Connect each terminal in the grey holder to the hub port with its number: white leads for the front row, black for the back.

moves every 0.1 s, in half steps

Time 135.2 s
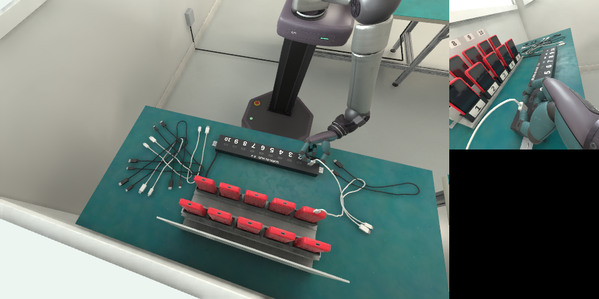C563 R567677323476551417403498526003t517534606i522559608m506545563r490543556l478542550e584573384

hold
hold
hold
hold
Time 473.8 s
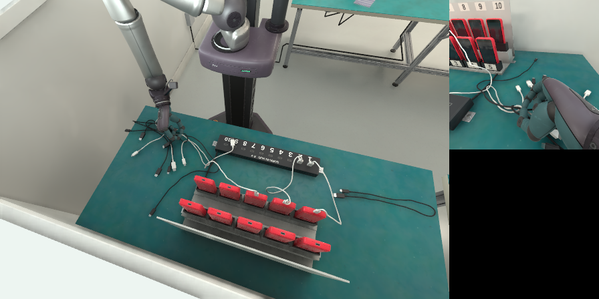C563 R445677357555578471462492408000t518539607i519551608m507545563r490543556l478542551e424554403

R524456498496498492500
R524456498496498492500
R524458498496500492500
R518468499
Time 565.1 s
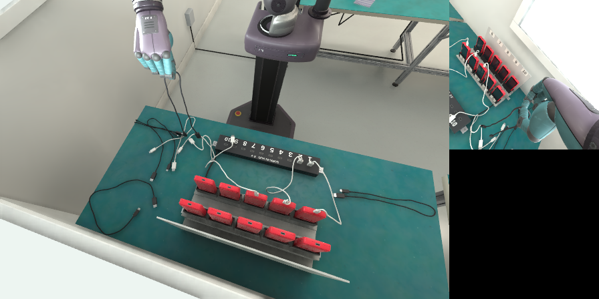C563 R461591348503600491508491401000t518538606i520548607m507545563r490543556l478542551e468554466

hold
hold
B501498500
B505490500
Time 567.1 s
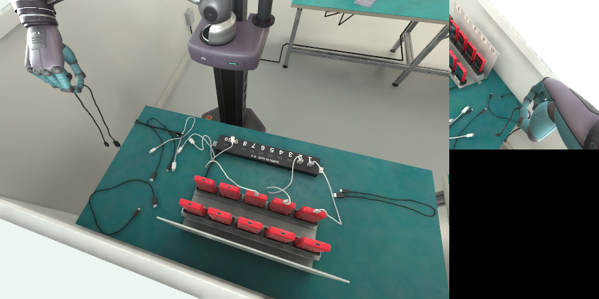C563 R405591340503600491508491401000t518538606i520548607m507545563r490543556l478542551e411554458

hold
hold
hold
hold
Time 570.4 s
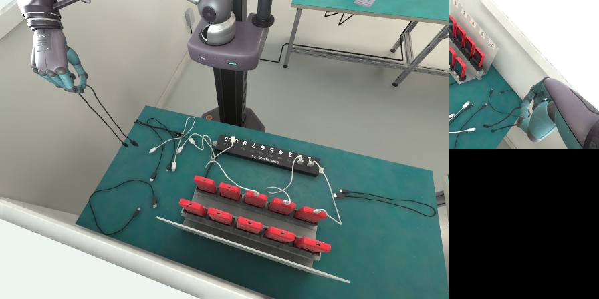C563 R402596345503600491504491400000t518538606i520548607m507545563r490543556l478542551e412556463

R468560563502514501500
R472562559502514501500
R477572548502516501500e510518547
R483580537500518500500
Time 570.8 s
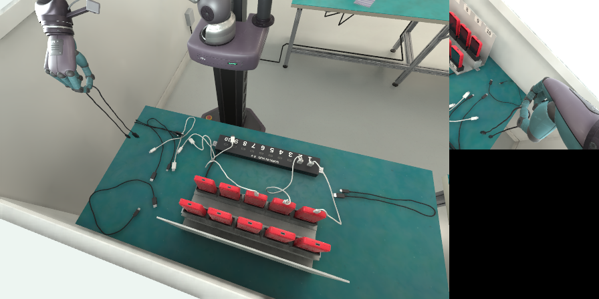C563 R397606354501600492496492400000t518538606i520548607m507545563r490543556l478542551e414558471

R488586513500518500500
R490584490500518500500
R489572465500516500500
R486562448499514502500
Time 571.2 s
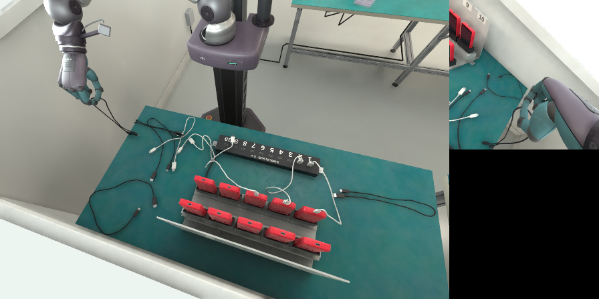C563 R395618353501600492487492401000t518538606i520548607m507545563r490543556l478542551e414558471

R481550434499512502500
R479546425499510502500e472500420
R478546419500510500500e472504413
R478548419500510500500e472510410
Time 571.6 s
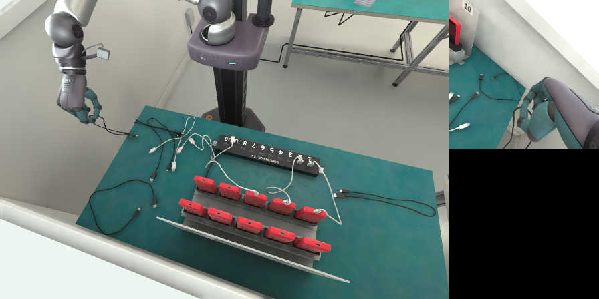C563 R392626341501600492482492402000t518538606i520548607m507545563r490543556l478542551e410558460

R478550419499510502500e475514412
R481552421
R480556423500506503500
R481558424500506503500
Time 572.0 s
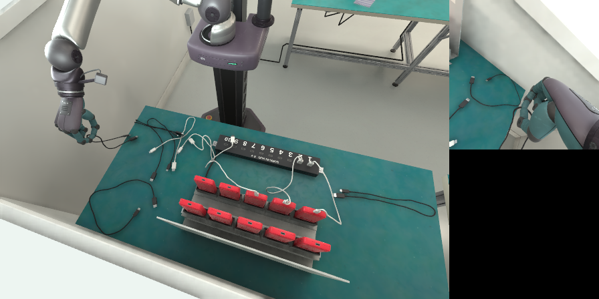C563 R388634329500600492478492403000t518538606i520548607m507545563r490543556l478542551e406561447

R480560426
R482560427499506502500
R482562430e485544422
R484566431499504502500e487550423
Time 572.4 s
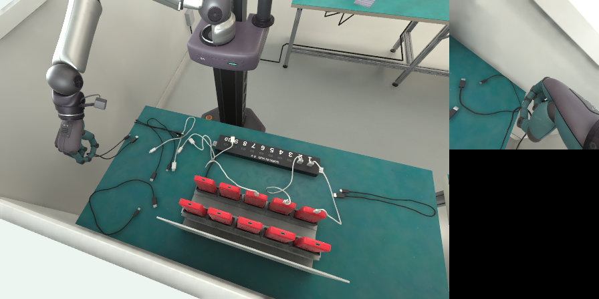C563 R385644318500600492476492403000t518538606i520548607m507545563r490543556l478542551e403566434

R486570435e487556426
R486572438e491558428
R487574441e494562431
R487576443e496566435
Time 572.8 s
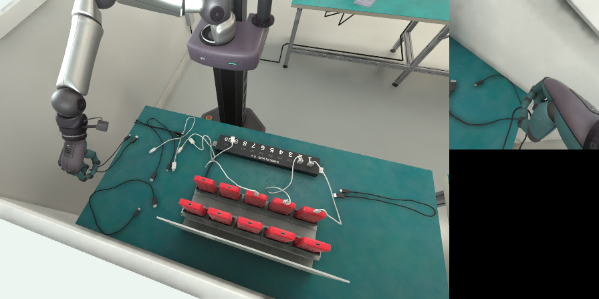C563 R382655308500600492475492404000t518538606i520548607m507545563r490543556l478542551e402575423

R489580445e500566436
R488580446e502572437
R488582449e505574439
R488584452e508576442
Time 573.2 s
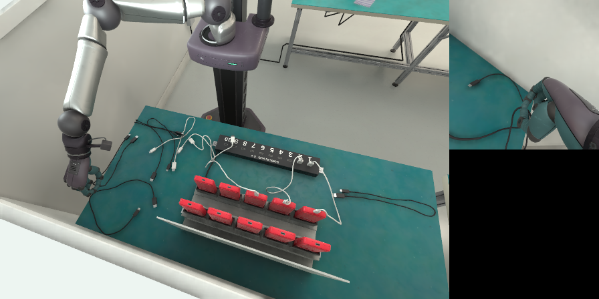C563 R380667300500600492475492404000t518538606i520548607m507545563r490543556l478542551e401585414

R489586455e511580444
R489588457e513584445
R491588458e519588447
R490584463
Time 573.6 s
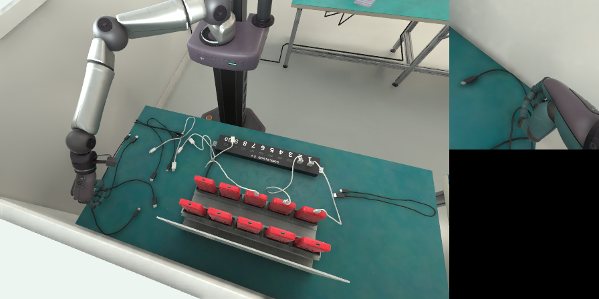C563 R378681293500600492475492404000t518538606i520548607m507545563r490543556l478542551e403598406

R495562474
R496536485
hold
R500504500500502500500
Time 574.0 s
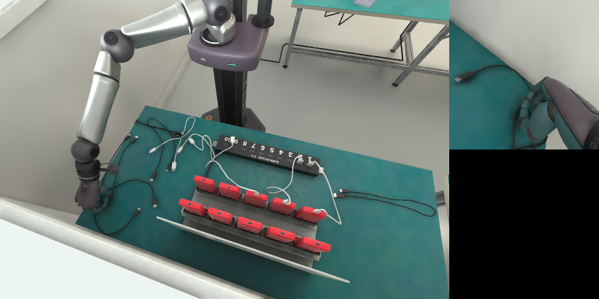C563 R377687290499600492475492404000t518538606i520548607m507545563r490543556l478542551e405605401

R502500501
hold
hold
hold
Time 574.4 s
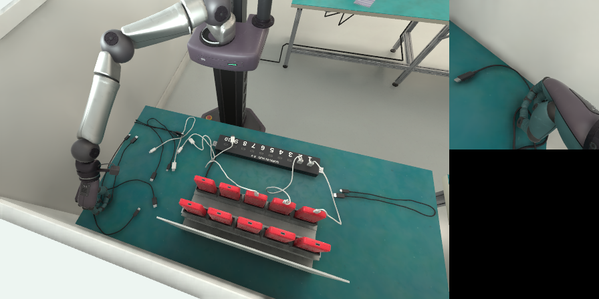C563 R377687290500600492474492404000t518538606i520548607m507545563r490543556l478542551e406605401

hold
R503498502
hold
hold
hold
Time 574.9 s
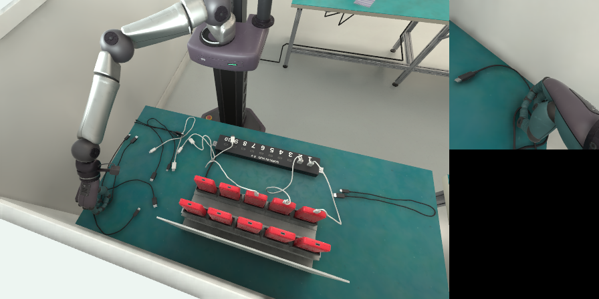C563 R377687290500600492474492404000t518538606i520548607m507545563r490543556l478542551e406605401

hold
R502500501
Rt500501501i500501499m500500502r500499502l500499501
Rt497488503i497518503m500500504r500499504l501498505
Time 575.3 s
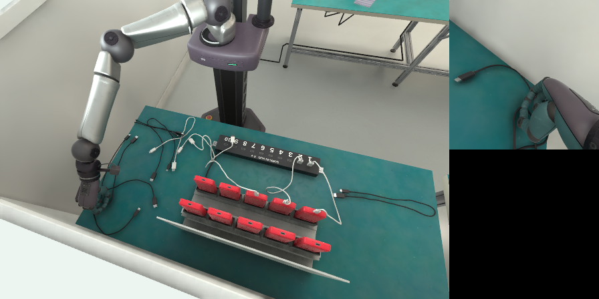C563 R377687290500600492474492404000t518538606i520548607m507545563r490543556l478541551e406605401

R503500502t497480503i496528502m500498508r500497507l500499505
Rt498478502i497524501m500499509r500498507l501499507
Ri498516500r500499505
R502498501i499507500l501499503
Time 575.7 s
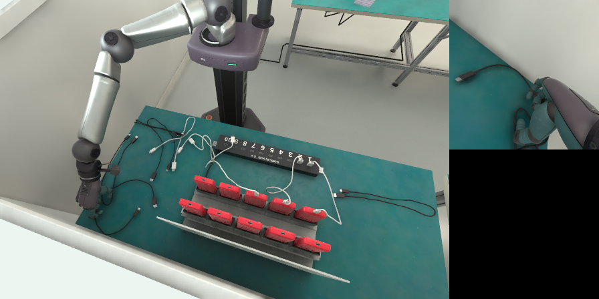C563 R378687290500600492474492404029t515516609i516577609m507543573r490540565l479539559e406605401

Rt501498499i500503500r500500502
R502496501r500500501
R502484507
R504468511
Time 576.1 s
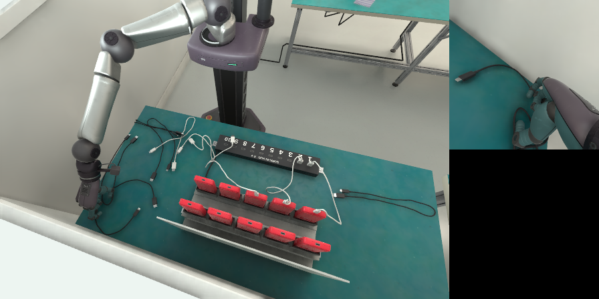C563 R378687290500600492474492404032t516514608i516580609m507544574r490540566l479539560e405605401

R503444512
R503426510
R504414505
R503414502
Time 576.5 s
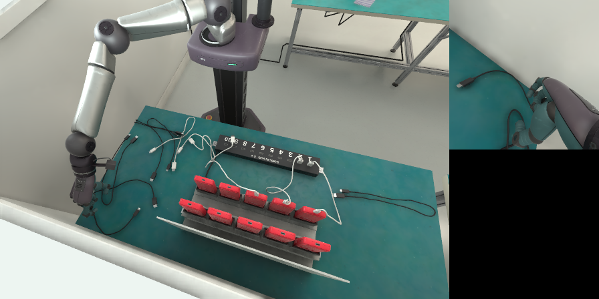C563 R378678292500600492474492404032t516514608i516580609m507544574r490540566l479539560e404598403

R502434501e498466513
R502460501
hold
hold
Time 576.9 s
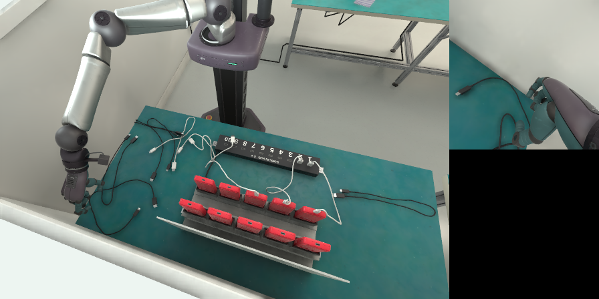C563 R378670292500600492474492404032t516514608i516580609m507544574r490540566l479539560e404593405

hold
hold
R507456518t501512499i501488499
R512416531
R515376541
